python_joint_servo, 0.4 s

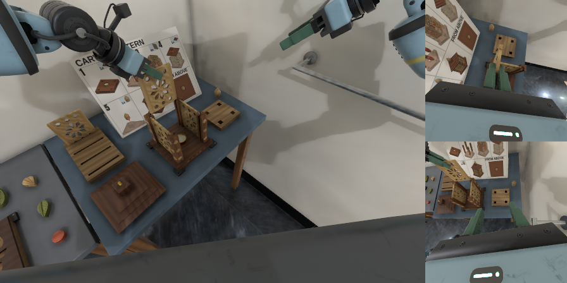R joints 93 46 -37 91 -93 85 -13, 605 -255 364, 45 55 -70, 76 -64 -1, 55. L joints 134 33 -115 87 -69 37 -3, 641 93 274, 43 -51 -74, -77 -64 -1, 6. Torso joints 444. Base. Head -7 52. Camera 167 -9 550, 61 -7 -79, -12 -99 0
right.servo_j([1.632, 0.804, -0.641, 1.587, -1.630, 1.480, -0.221])
right.gripper.move(0.055)
left.servo_j([2.339, 0.572, -2.007, 1.525, -1.210, 0.641, -0.048])
left.gripper.move(0.006)
torso.move(0.444)
base.move(0.000, 0.000, 0.000)
head.move(-0.122, 0.908)

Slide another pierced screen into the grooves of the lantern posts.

left.servo_j([2.325, 0.571, -2.014, 1.528, -1.224, 0.622, -0.043])
left.gripper.move(0.000)
